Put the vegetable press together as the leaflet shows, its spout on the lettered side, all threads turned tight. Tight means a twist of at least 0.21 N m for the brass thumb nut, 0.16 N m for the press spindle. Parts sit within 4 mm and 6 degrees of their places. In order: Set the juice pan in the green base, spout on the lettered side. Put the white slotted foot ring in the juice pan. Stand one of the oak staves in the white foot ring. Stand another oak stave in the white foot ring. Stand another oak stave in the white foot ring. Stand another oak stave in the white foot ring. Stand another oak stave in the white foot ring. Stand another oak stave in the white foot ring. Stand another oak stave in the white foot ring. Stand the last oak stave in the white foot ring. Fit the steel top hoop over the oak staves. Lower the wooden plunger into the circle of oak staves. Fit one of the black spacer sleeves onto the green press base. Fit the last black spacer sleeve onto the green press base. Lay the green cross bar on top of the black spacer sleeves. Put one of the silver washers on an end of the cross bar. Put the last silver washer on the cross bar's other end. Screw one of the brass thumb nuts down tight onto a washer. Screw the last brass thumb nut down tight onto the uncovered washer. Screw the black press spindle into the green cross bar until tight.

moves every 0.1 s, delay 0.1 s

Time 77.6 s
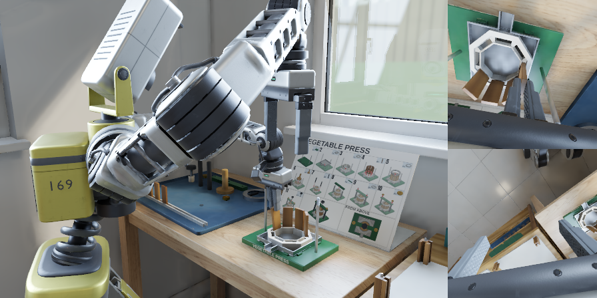C513 R526535411500600500471500596110e493513355 L536606512511599510434500575007e482544559

L502503502497500504500
L503504503495500506500
L504504503495500506500
L503505502496500505500
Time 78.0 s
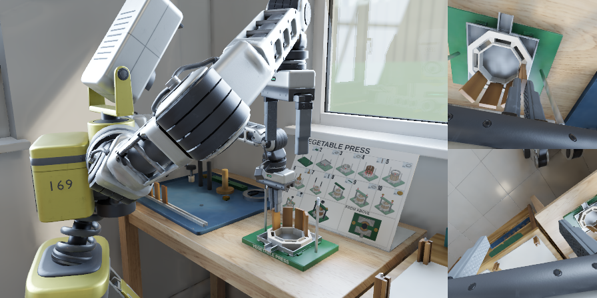C513 R526535411500600500471500596110e493513355 L537608512504600504434499575007e482545559

L502505501497500503500
L501503501
hold
hold
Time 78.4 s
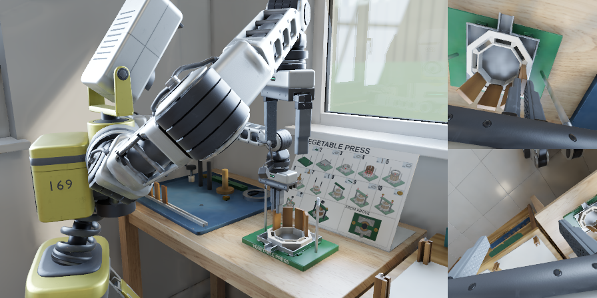C513 R526535411500600500471500596110e493513355 L538609513500600500434500576007e482547558

L500502500500500500515
hold
hold
hold
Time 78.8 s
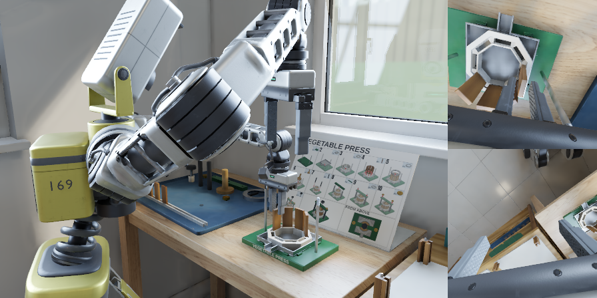C513 R526536411500600500471500596110e493513355 L538609513500600500434500576022e482547558

L500493500
L500480500e501487499
L501468500e499479500
L500460500e500480499
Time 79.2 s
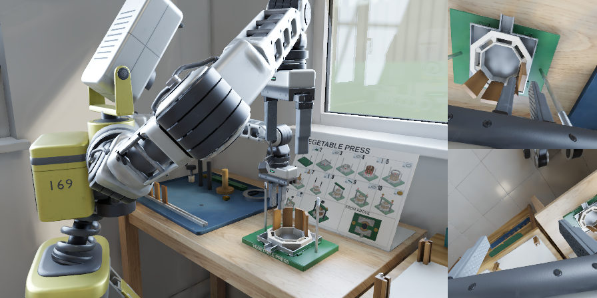C513 R526535411500600500471500596110e493513355 L538603513500600500434500576022e482545558

L500458500e499482499
L500462500e500480497
L496473503500498500500e497488502
L489483510500495500500e491493511
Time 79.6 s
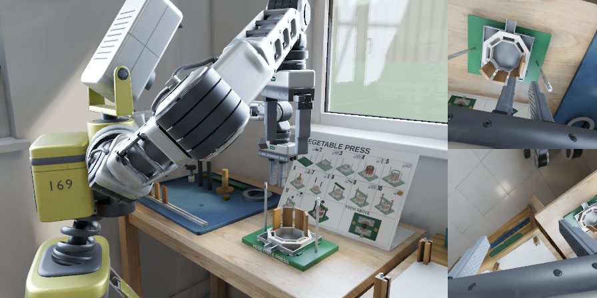C513 R526536411500600500471500596110e493513355 L538586513500600500434500575022e482536558

L481492519500491500500
L473498527500486500500
L468501531500484500500
L465503533500483501500
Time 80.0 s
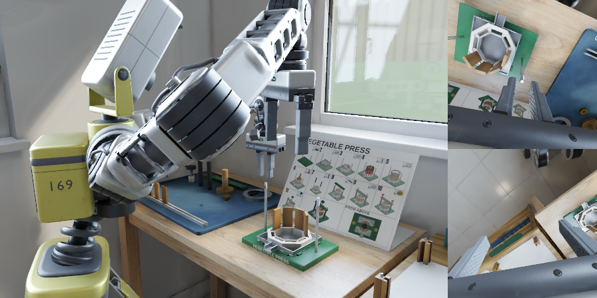C513 R526535411500600500471500596110e493513355 L528583522501600500423500563022e474534566

L463504534500482501500
L462505534500481500500
L462506534500481500500
L462507534500482501500
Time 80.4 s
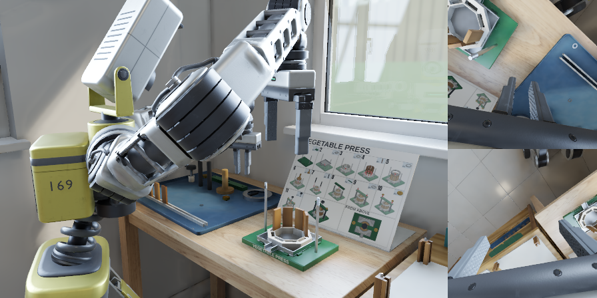C513 R526535411500600500471500596110e493513355 L511585537501600500408501539022e457536580

L461507534500482501500
L461507533500482501500e449505516
L461507533500482500500
L461508532500482500500
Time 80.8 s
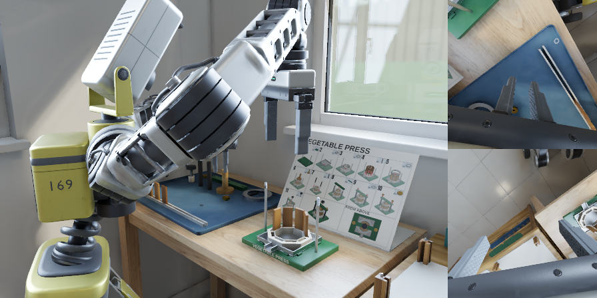C513 R526535411500600500471500596110e493513355 L493588551500600500401500512022e435539588

L460509532500482501500
L460509532500482501500
L460509532500482501500
L460509531500481500500
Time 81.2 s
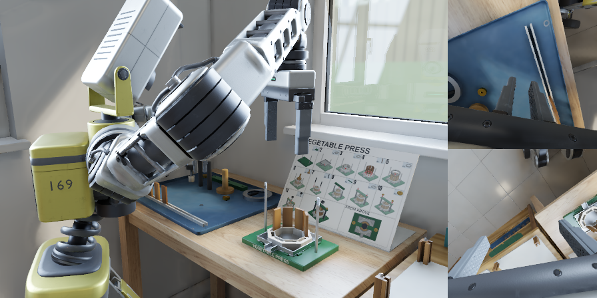C513 R526535411500600500471500596110e493513355 L475592565500600500401500484022e410544589

L460510531500481500500
L460511531500482501500
L460512530500482501500e458509479
L460512529500483500500e462510477
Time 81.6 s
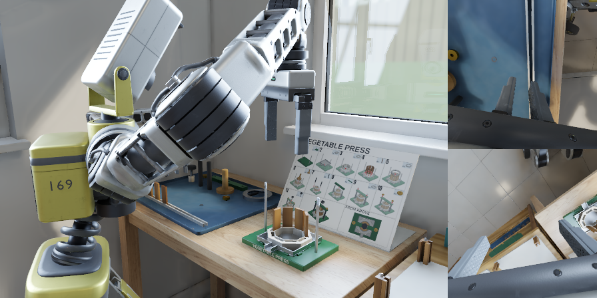C513 R526535411500600500471500596110e493513355 L457597579500600500410500457022e387548582

L464512526500485500500e467507478
L470513521500487500500e475505481
L480515515501491501500
L490517508501495501500
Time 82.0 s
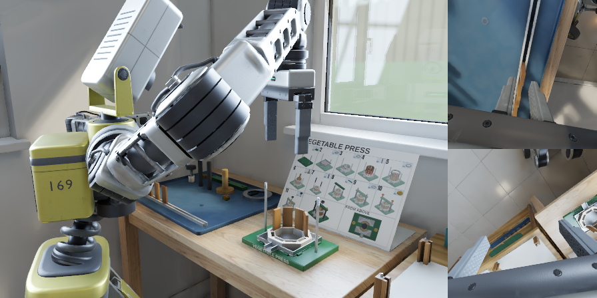C513 R526535411500600500471500596110e493513355 L442603589501600499422500438022e373551572

L497513503
L499506501
L500501500500500500500
hold
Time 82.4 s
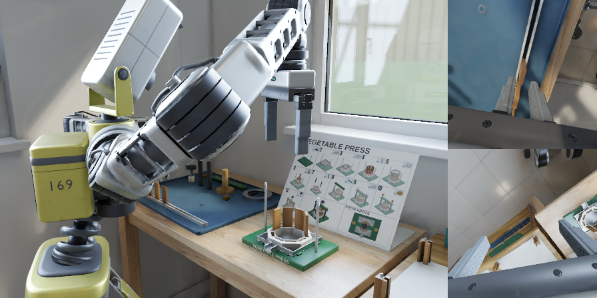C513 R526535411500600500471500596110e493513355 L440607590500600500423500436022e371551571

hold
L500510499
L501520499500499500500
L501519500
L500513500e500503500
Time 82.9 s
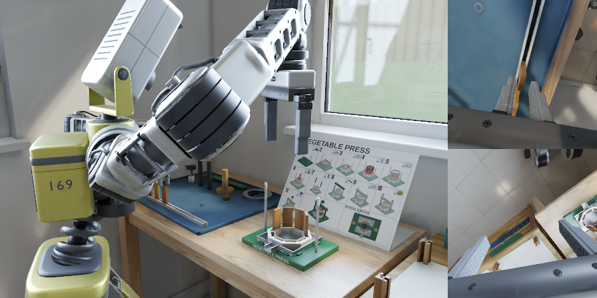C513 R526535411500600500471500596110e493513355 L441612590500600500424500435022e371551571

L500507500
L500502500
hold
hold
L500499500500500500478
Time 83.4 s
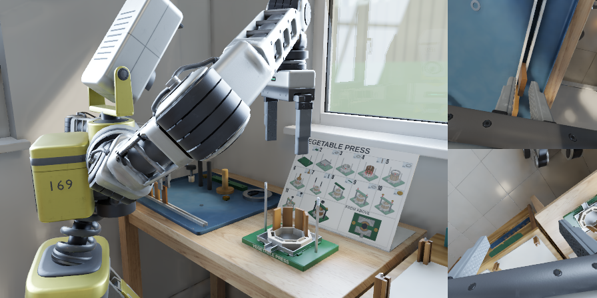C513 R526535411500600500471500596110e493513355 L441615590500600500424500435022e372551571

hold
L500500500
hold
L500499500
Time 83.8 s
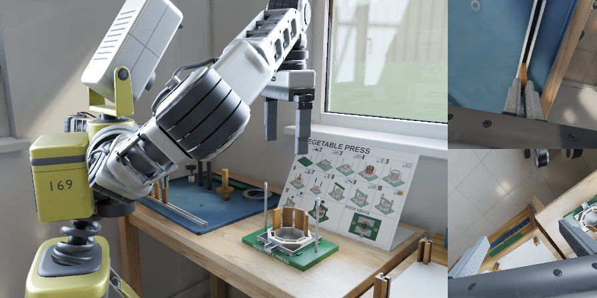C513 R526535411500600500471500596110e493513355 L441615590500600500424500435007e372551571

L500489500
L501479499
L505478496500501500500
L512482492500503500500
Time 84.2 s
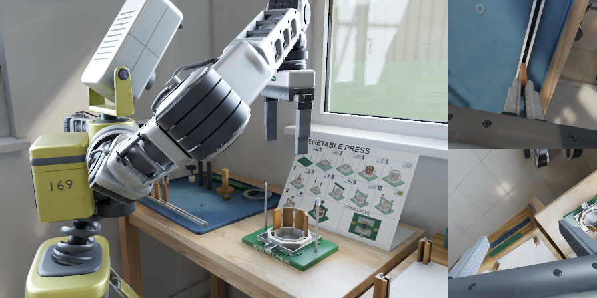C513 R526535411500600500471500596110e493513355 L441609590500600500424500435007e371551571

L522484485501505500500
L529485478501506500500
L536485473501508500500
L539485470501509500500
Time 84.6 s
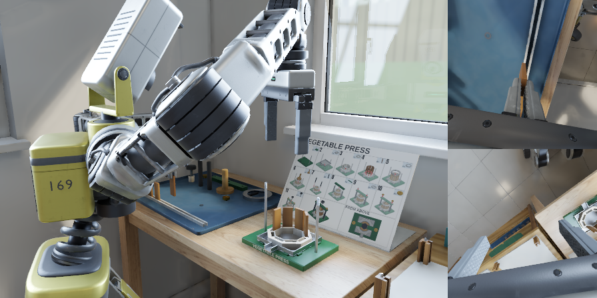C513 R526535411500600500471500596110e493513355 L452602582500600501419501442007e378550576

L541486467502509500500
L540488467502509500500
L540488466501509500500
L540488466501509500500
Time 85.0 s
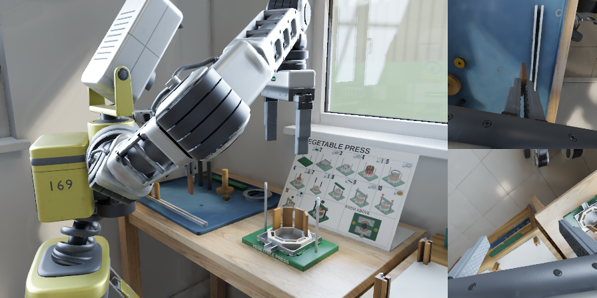C513 R526535411500600500471500596110e493513355 L470596568500600504411502454007e398546587

L539489465501509500500e557487505
L538490464501509500500e557483500
L538489464502509500500e559485494
L538490463502509500500e558488489
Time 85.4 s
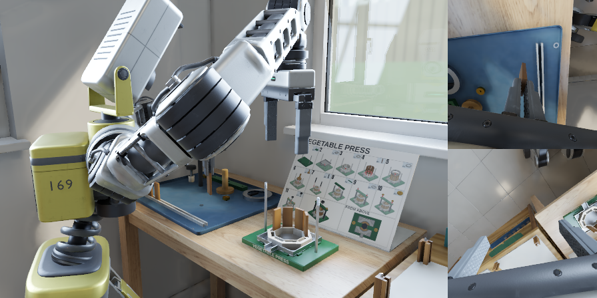C513 R526535411500600500471500596110e493513355 L488591553500600506406502467007e425541590

L538491463501509500500e555489484
L537491462501509500500e553489479
L536492461501510500500e550490475
L536493461502510500500
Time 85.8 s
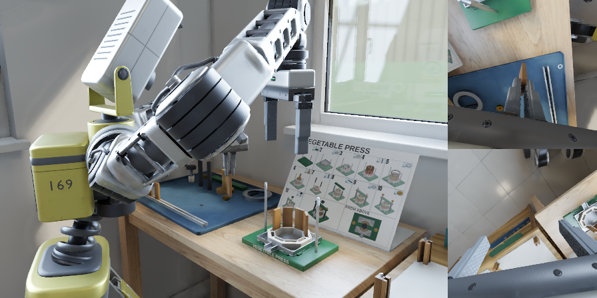C513 R526535411500600500471500596110e493513355 L505586536500600509402502480007e450535583

L535494461502509500500
L534495460501509500500
L534496460501509500500
L533498461502509500500
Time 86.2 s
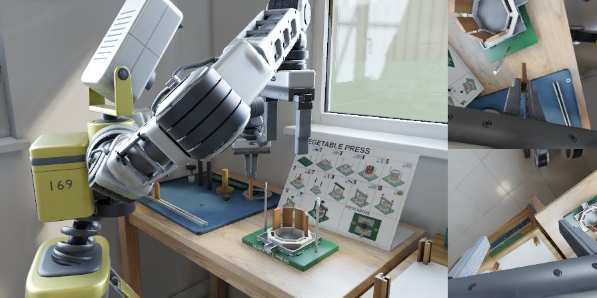C513 R526535411500600500471500596110e493513355 L521584519500599511400501494007e471532569

L529501465501508500500
L523505471501507500500
L515511481501505500500
L508519490
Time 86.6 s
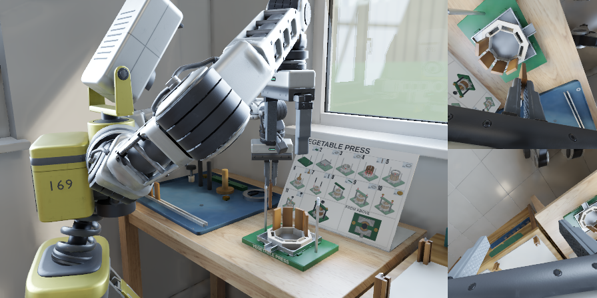C513 R526535411500600500471500596110e493513355 L533585504501599514400500506007e484532553

L504527497
L501533500
L500530500
L500523500
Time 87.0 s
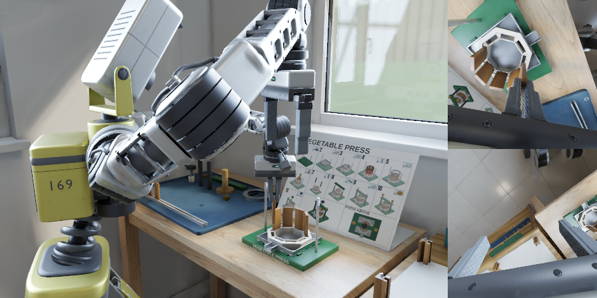C513 R526535411500600500471500596110e493513355 L534598503501599514400500507007e487538550

L500513500
hold
hold
hold
hold
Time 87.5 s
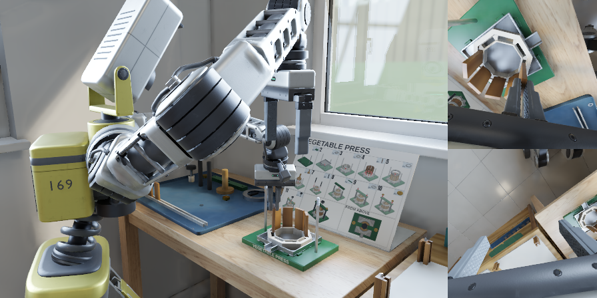C513 R526535411500600500471500596110e493513355 L534602503501599514400500507007e487541550

L499504500
L499508500
L499508500
L500505500
L500503499
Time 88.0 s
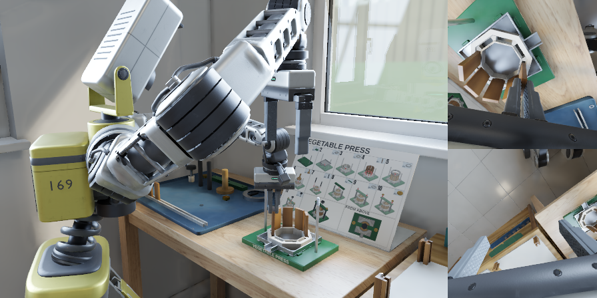C513 R526535411500600500471500596110e493513355 L534605503501599514400500507007e487542550

L500502498499500500500
L500503500497500500500
L500503502495500500500
L500504504493500501500
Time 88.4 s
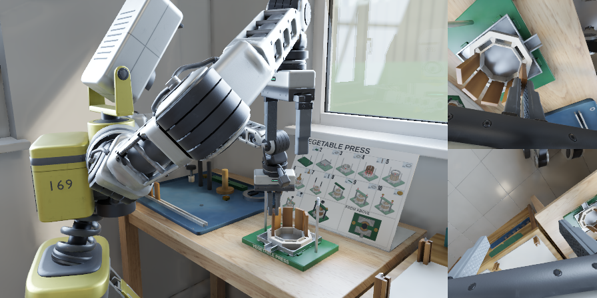C513 R526535411500600500471500596110e493513355 L534606503501599512400500507007e487543551

L501505505492500501500
L501505504493500500500
L500504502496500500500
L500503501498500500500
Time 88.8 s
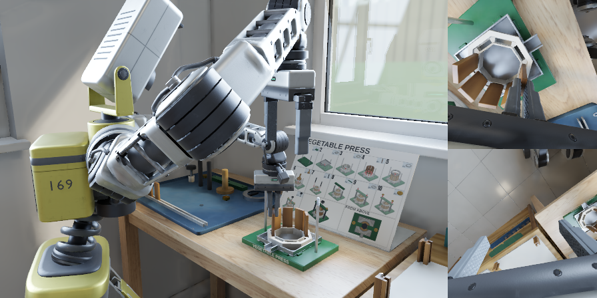C513 R526535411500600500471500596110e493513355 L534608504500600501400500507007e484546555

hold
hold
L500501500500500500515
hold
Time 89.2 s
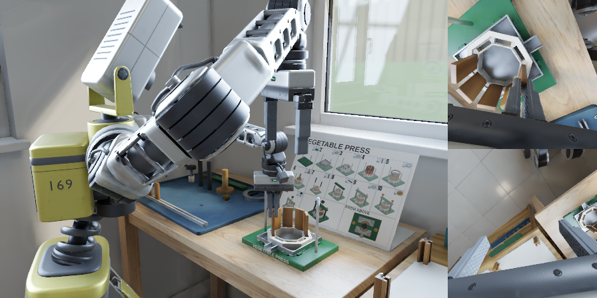C513 R526535411500600500471500596110e493513355 L534609505500600499400500507007e483547556

hold
hold
L500498500
L500487500e500490499
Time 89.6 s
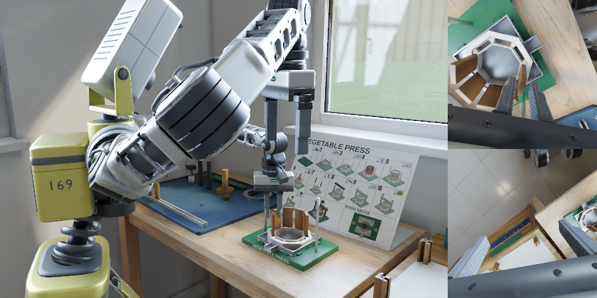C513 R526535411500600500471500596110e493513355 L534609505500600499400500507022e483547556

L500474501
L497465504
L492462509500498501500
L484464517500496501500
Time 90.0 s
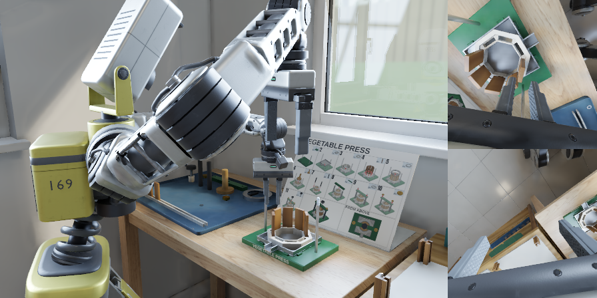C513 R526535411500600500471500596110e493513355 L533597506500600499400500506022e483541557

L477469526500495500500
L471476532500493500500
L468484535500492501500
L467490537500492501500
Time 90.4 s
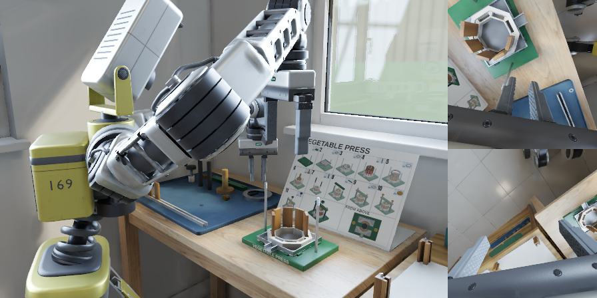C513 R526535411500600500471500596110e493513355 L522584518500600499400500497022e473535568

L465494537500492500500
L464497537501492500500
L464499537501492501500e456502524
L465501537500492501500e453503521
